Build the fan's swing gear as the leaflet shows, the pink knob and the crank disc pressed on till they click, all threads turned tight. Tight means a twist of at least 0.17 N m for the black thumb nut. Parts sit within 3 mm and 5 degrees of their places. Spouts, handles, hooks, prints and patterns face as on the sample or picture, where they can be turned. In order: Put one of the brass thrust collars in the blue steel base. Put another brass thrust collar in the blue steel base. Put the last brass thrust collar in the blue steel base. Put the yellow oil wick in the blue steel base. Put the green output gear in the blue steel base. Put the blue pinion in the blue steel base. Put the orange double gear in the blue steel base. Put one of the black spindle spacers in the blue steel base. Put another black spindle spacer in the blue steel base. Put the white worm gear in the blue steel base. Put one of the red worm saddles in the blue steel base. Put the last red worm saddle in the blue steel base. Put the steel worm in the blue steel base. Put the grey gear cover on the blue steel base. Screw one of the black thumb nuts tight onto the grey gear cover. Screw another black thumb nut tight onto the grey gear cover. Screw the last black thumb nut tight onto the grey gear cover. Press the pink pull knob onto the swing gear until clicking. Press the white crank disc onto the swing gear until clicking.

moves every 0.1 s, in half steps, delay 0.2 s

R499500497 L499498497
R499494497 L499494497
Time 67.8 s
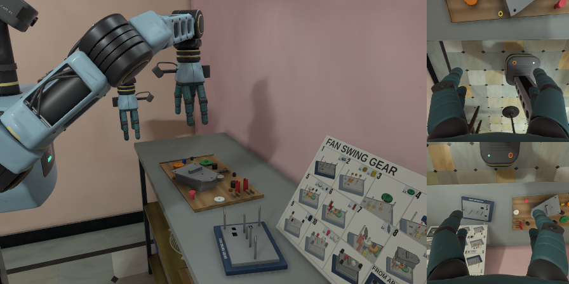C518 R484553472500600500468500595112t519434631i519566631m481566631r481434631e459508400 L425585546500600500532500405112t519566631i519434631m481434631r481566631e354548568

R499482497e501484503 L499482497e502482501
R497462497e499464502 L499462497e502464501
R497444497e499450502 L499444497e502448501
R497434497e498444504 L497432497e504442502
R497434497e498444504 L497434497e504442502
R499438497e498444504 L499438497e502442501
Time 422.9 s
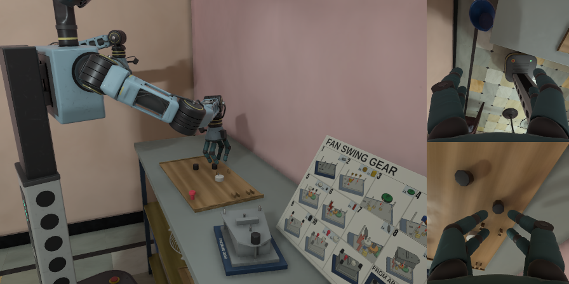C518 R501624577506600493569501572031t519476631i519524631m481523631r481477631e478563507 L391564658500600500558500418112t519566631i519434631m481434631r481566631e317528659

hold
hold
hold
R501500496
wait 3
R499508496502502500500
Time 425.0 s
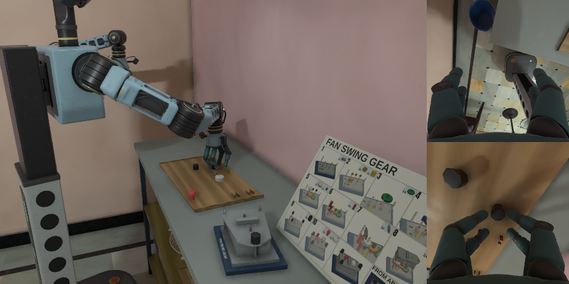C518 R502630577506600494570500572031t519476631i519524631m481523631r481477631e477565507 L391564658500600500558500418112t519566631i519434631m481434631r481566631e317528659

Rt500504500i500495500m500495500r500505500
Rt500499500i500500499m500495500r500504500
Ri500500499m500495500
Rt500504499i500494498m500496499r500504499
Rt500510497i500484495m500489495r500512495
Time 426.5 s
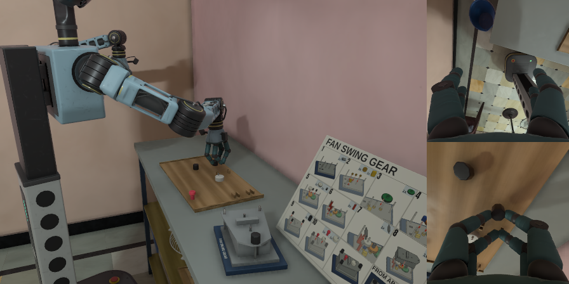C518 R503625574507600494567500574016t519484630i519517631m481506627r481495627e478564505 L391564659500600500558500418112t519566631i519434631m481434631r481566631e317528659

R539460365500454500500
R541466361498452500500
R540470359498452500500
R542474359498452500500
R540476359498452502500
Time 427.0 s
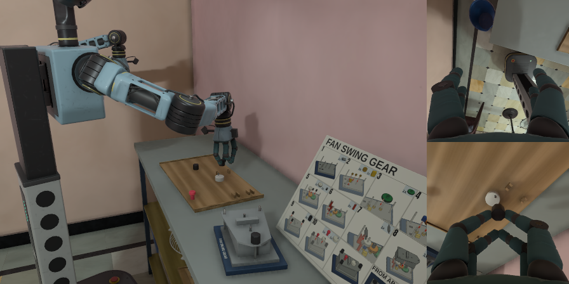C518 R511616550509600497543499590016t519484630i519517631m481506627r481495627e479555482 L391564658500600500558500418112t519566631i519434631m481434631r481566631e317528659

R540480359498452500500
R539480361498452500500t500515494i500474488
R539482361500452500500
R539484361500452500500
R538486359498452500500
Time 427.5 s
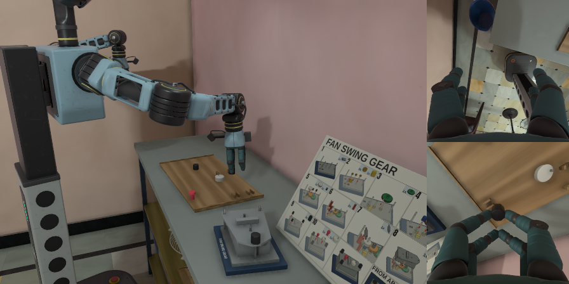C518 R519612522509600500511500599016t519484630i519517631m481506627r481495627e472544462 L391564658500600500558500418112t519566631i519434631m481434631r481566631e317528659

R538486359498452500500
R536488360498452500500
R536488360500452500500
R535492362500452498500
R535492364500454498500
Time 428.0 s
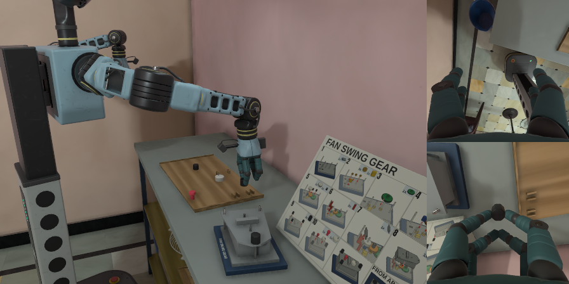C518 R527609494508600502478500598016t519484630i519517631m481506627r481495627e463533451 L391564658500600500558500418112t519566631i519434631m481434631r481566631e317528659

R530496381498460498500
R522500407498468498500
R514502439498478498500
hold
R502500486
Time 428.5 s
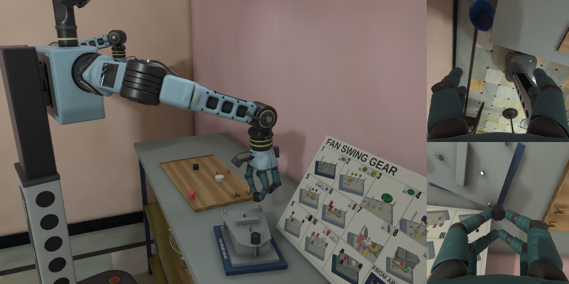C518 R533609472507600504453499589016t519484630i519517631m481506627r481495627e460528448 L391564658500600500558500418112t519566631i519434631m481434631r481566631e317528659

R499498496500498500500
hold
hold
hold
hold
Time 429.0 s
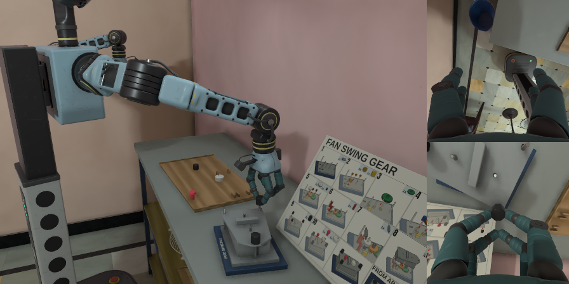C518 R534609468507600505449500586016t519484630i519517631m481506627r481495627e460528448 L392564658500600500558500418112t519566631i519434631m481434631r481566631e317528659

hold
hold
R496498503
hold
hold
R496498501
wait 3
R498502500
R500506500
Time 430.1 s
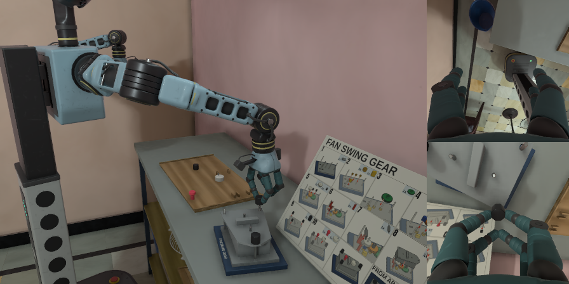C518 R534609468507600505449500586016t519484630i519517631m481506627r481495627e460528448 L392564658500600500558500418112t519566631i519434631m481434631r481566631e317528659

R500508500
hold
R498506498
R498506498
R498508500
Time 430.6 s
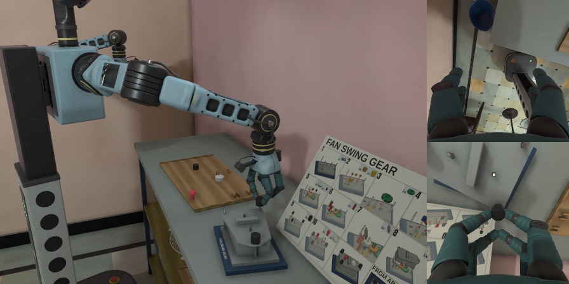C518 R534610468507600505449500586016t519484630i519517631m481506627r481495627e460529448 L392564658500600500558500418112t519566631i519434631m481434631r481566631e317528659

R498508500
R498510500
R498512500
R498512500
R498510500
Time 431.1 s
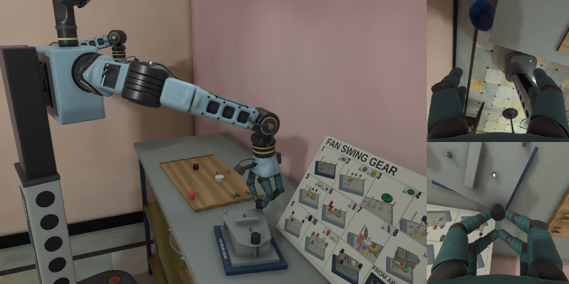C518 R534612468507600505449500586016t519484630i519517631m481506627r481495627e460530448 L392564658500600500558500418112t519566631i519434631m481434631r481566631e317528659

Ri500473487
hold
hold
R498500498500514500500t500520491i500466480m500481488r500519488
R497500494500534500500t500521490i500465479m500479487r500521487
R498498490500566500500i500465479
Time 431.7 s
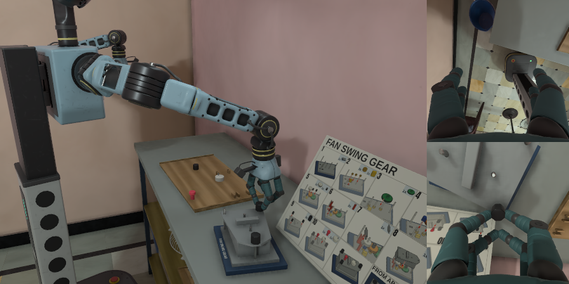C518 R534614468507600505449500586016t519484630i519517631m481506627r481495627e461530449 L391564658500600500558500418112t519566631i519434631m481434631r481566631e317528659

R500498486500596500500
R499498482500622500500
R494498479500640500500
R490498479500650500500
R486498480500654500500
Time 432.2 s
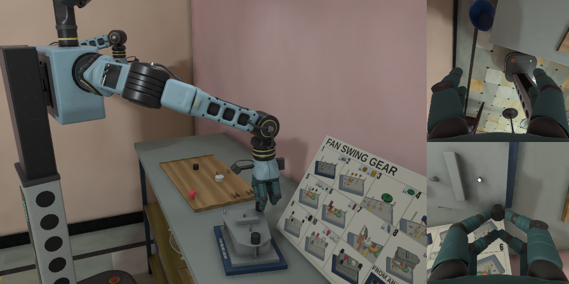C518 R535614466508600502483500599016t518484630i519516631m481506627r481496627e461530449 L392564658500600500558500418112t519566631i519434631m481434631r481566631e317528659

R483498483500656500500
R479498485498656500500
R476498492498656500500
R475498496498654500500
R474498501500654500500
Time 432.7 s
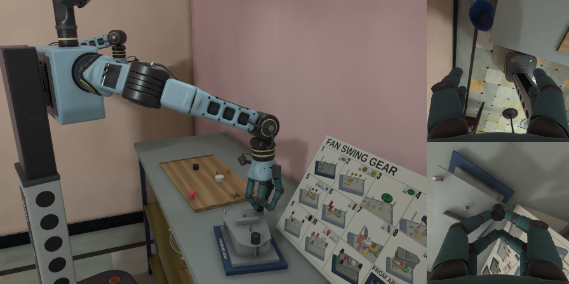C518 R533614462506600494575500566016t518484630i519516631m481506627r481496627e461530449 L392564658500600500558500418112t519566631i519434631m481434631r481566631e317528659

R474498504500654500500
R477498510500656500500
R478498514500656500500
R483498517500656500500
R487498520500654500500
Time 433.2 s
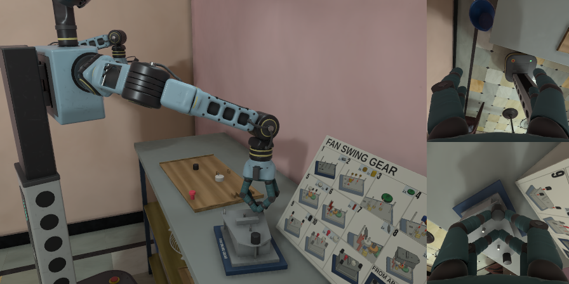C518 R528614461496600492590500456016t518484630i519516631m481506627r481496627e461530449 L392564658500600500558500418112t519566631i519434631m481434631r481566631e317528659

R492498522500654500500
R496498523500654500500
R502498524500654500500
R506498521500650500500
R507498517500632500500
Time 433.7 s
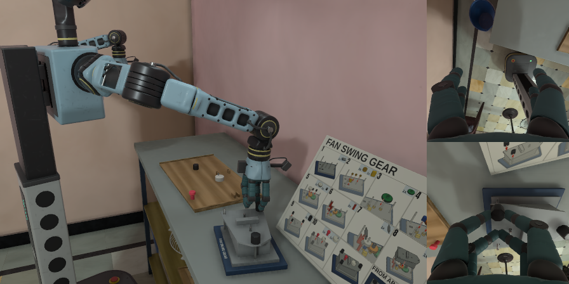C518 R525614466491600500505500400016t518484630i519516631m481506627r481496627e461530449 L391564658500600500558500418112t519566631i519434631m481434631r481566631e317528659

R508498513500604498500
R505498507500568498500
hold
hold
hold
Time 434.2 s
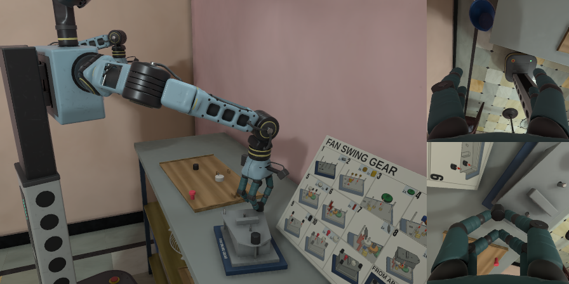C518 R526614469494600506432500427016t518484630i519516631m481506627r481496627e461530449 L391564658500600500558500418112t519566631i519434631m481434631r481566631e317528659

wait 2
Rt500511496i500481491m500489494r500511494
R498498498500498500500t500501500i500501500m500499500r500499500
R497498496500486500500t500498500i500502500m500502500r500498500
R495498495500468500500t500496500i500504500m500504500r500496500
R492500491500436500500t500494500i500505500m500509501r500490501
